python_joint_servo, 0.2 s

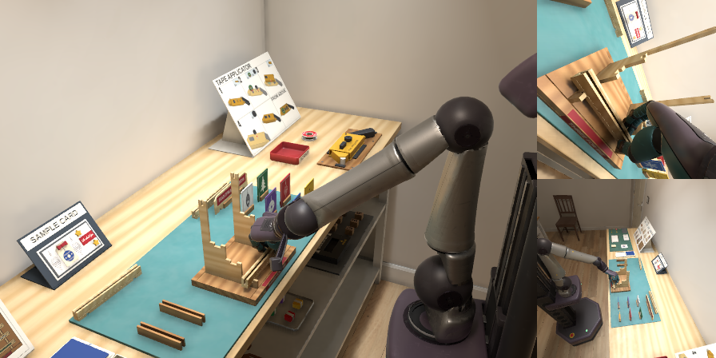R joints -13 2 -7 125 -68 39 58, 451 -82 54, -6 -52 -85, 98 -18 4, 12, tips 15 34 125, 23 61 125, 6 61 125, -10 43 56, -22 42 51. Torso joints 501. Base. Camera 160 902 796, 25 -84 -47, -96 -27 -2
arm.servo_j([-0.233, 0.033, -0.121, 2.189, -1.194, 0.673, 1.012])
arm.gripper.move(0.012)
arm.move_thumb(0.015, 0.034, 0.125)
arm.move_index(0.023, 0.061, 0.125)
arm.move_middle(0.006, 0.061, 0.125)
arm.move_ring(-0.010, 0.043, 0.056)
arm.move_little(-0.022, 0.042, 0.051)
torso.move(0.501)
base.move(0.000, 0.000, 0.000)

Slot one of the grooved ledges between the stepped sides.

arm.servo_j([-0.228, 0.048, -0.123, 2.169, -1.141, 0.672, 0.953])
arm.gripper.move(0.000)
arm.move_thumb(0.015, 0.042, 0.121)
arm.move_index(0.023, 0.055, 0.123)
arm.move_middle(0.006, 0.056, 0.124)
arm.move_little(-0.021, 0.042, 0.051)
